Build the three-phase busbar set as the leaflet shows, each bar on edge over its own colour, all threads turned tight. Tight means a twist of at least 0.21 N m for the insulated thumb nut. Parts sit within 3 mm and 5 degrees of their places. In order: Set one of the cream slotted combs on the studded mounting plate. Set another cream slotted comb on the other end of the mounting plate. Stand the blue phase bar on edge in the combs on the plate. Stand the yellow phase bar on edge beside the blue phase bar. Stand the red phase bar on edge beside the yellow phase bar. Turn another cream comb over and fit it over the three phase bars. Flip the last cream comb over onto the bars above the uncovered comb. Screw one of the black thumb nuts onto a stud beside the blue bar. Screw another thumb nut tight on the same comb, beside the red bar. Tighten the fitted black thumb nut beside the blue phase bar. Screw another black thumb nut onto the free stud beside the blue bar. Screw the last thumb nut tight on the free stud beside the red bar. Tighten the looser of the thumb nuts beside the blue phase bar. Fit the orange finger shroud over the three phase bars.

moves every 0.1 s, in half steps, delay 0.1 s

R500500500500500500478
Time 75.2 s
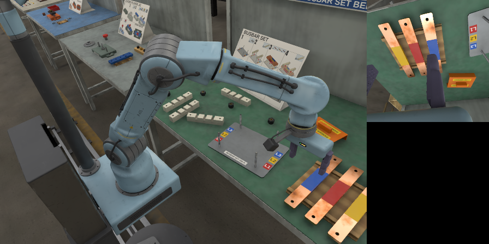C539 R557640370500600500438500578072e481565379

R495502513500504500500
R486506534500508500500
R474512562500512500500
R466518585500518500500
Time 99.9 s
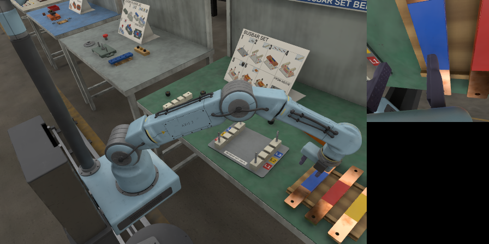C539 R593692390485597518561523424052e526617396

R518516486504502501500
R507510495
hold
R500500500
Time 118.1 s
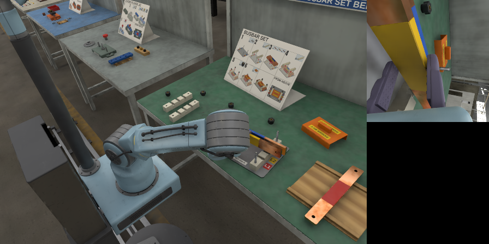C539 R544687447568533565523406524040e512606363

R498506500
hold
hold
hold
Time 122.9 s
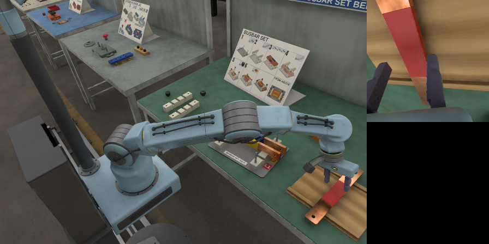C539 R599694385504596472440524576051e523614382

R500504500
R501520494
R503538488500502502500
R505540487
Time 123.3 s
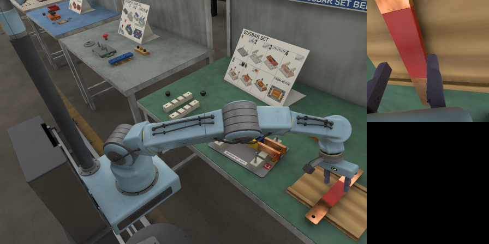C539 R599696385505596472440525576051e524615382

R505534489
R502520490
hold
R500502498500500500460
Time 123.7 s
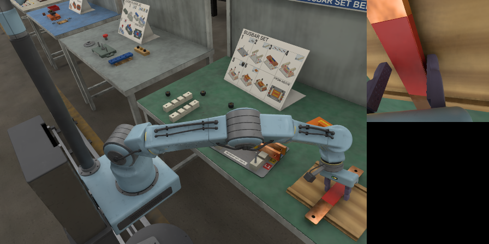C539 R600703382503596472440524576051e525621382

R500502500500500500460
R500502500500500500460
R500502500500500500460
R500502500500500500490
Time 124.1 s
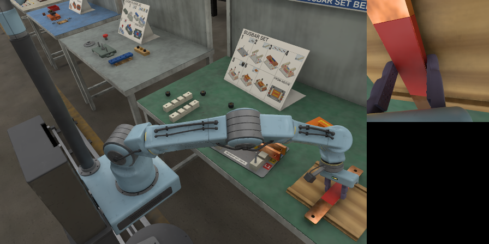C539 R600703382504596472440524576041e525621381

R500502500500500500490
R500502500500500500490
hold
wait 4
R495480503502502500500
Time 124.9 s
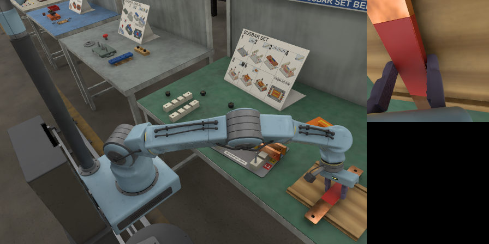C539 R600703382504596472440525576040e525621381

R490458508503506503500
R480440518511514507500
R468434534519522508500
R459446538523526509500
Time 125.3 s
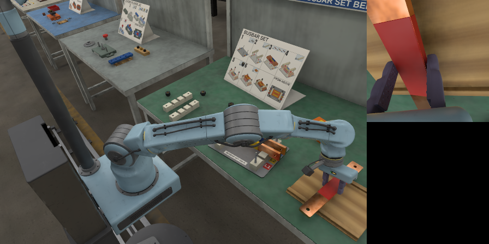C539 R595694386496598481447514584040e523614380

R459454536523524509500e479470475
R459460538524524510500
R459460538525526508500
R461460538523526505500
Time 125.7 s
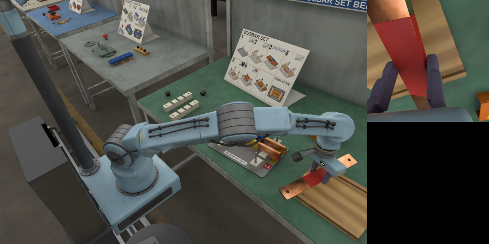C539 R586687394487599501464494593040e518609374

R461460538525524506500
R461460538525524506500
R461460536526526504500
R461458538526526502500
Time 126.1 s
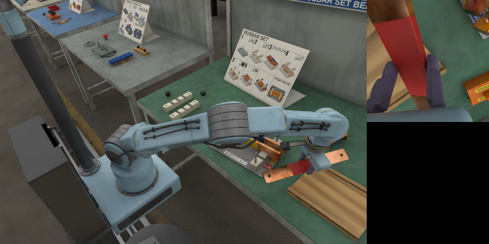C539 R578681401485597520480477595040e514604369

R461458536526524502500e465480455
R463462537526524502500e463484455
R463466537527524500500
R461468538527524498500
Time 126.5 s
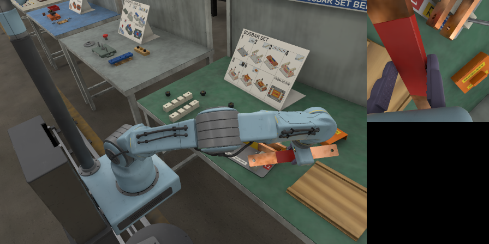C539 R569674410490589544500456590040e505599357

R461470538527524498500
R463476537525524498500
R463478537526524496500
R463480537526524494500
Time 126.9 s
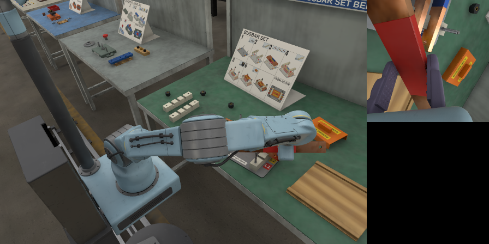C539 R562671417500581559513441580040e498597350

R463484535528524494500
R463486535527524492500
R461488534527524492500
R461490534527524490500
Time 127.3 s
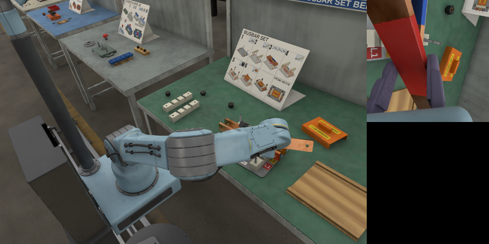C539 R554669425516567573523426563040e491598341

R463492535525524487500
R464492533523524487500
R461494534525524487500
R462500532524524485500
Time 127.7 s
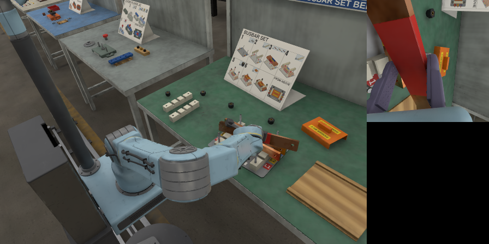C539 R545669433538548579526412541040e487607332

R462512530524522485500
R465538529522520484500e529602480
R467562527520518486500
R477562519513512489500
